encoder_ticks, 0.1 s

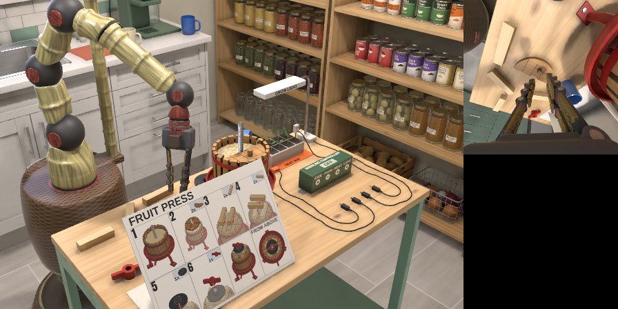R joints -28 -10 33 103 -23 53 96, 480 142 103, 19 -25 -95, 81 59 1, 27. Torso joints 16. Base. Camera 1558 -581 948, -65 57 -50, 66 75 -1
1729,1936,2421,3220,1785,2652,3138,27,16,0,0,2048

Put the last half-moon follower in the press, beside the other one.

1726,1953,2437,3216,1779,2641,3197,58,16,0,0,2048
